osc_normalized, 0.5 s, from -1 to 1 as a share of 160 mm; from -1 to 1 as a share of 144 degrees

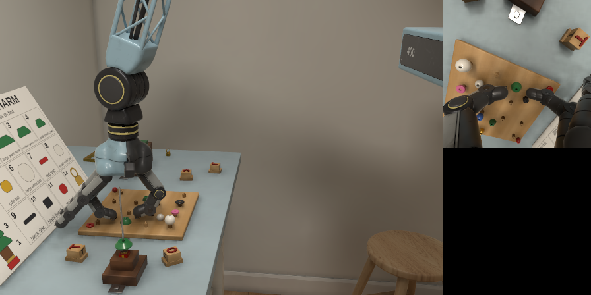R 723 -65 827, 4 2 -100, 95 31 5, 32, tips 0 -29 158, 30 125 157, 0 27 160, -30 119 162. Base. Camera 482 778 1261, 4 -95 -31, -100 -4 0

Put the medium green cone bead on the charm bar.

[0.002, 0.002, -0.061, 0.000, 0.000, 0.000, 0.57, 0.000, 0.000, 0.000, 0.000, 0.000, 0.000, 0.000, 0.000, 0.000, 0.000, 0.000, 0.000, 0.000, 0.000, 0.000]
